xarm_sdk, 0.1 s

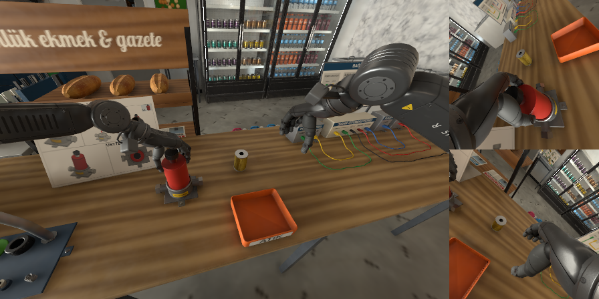R 508 -254 245, 0 0 -100, 98 21 0, 77, tips 15 1 124, 21 93 125, 4 93 125, -12 94 122, -27 95 107. L 539 110 144, 0 0 -100, -46 89 0, 68, tips 14 -6 125, 21 -89 125, 3 -90 125, -13 -83 121, -27 -84 109. Base. Camera 177 -10 499, 76 -9 -64, -11 -99 2
right.set_servo_cartesian([507.9, -253.8, 245.2, -179.8, 0.0, 102.1])
right.set_gripper_position(682)
right.move_thumb(15.2, 1.0, 124.3)
right.move_index(21.0, 92.8, 125.4)
right.move_middle(4.0, 93.3, 125.3)
right.move_ring(-12.4, 93.6, 121.7)
right.move_little(-27.2, 94.6, 107.0)
left.set_servo_cartesian([538.6, 110.1, 144.0, 179.9, 0.0, -152.3])
left.set_gripper_position(602)
left.move_thumb(14.2, -6.4, 124.6)
left.move_index(20.7, -89.3, 125.2)
left.move_middle(3.5, -89.6, 125.2)
left.move_ring(-12.7, -83.0, 121.5)
left.move_little(-27.5, -83.6, 108.9)
base.move(0.0, 0.0, 0.0)

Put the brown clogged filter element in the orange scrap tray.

right.set_servo_cartesian([507.9, -253.7, 244.9, -179.8, 0.0, 102.1])
right.set_gripper_position(681)
right.move_index(21.0, 92.3, 125.5)
right.move_ring(-12.5, 93.3, 121.7)
right.move_little(-27.2, 94.9, 107.6)
left.set_servo_cartesian([536.7, 109.3, 144.0, 179.9, 0.0, -137.8])
left.set_gripper_position(474)
left.move_thumb(16.9, -38.5, 119.9)
left.move_index(20.0, -67.8, 124.0)
left.move_middle(3.8, -77.2, 124.0)
left.move_ring(-12.4, -79.7, 121.0)
left.move_little(-27.5, -84.1, 108.9)
base.move(0.0, 0.1, 0.0)
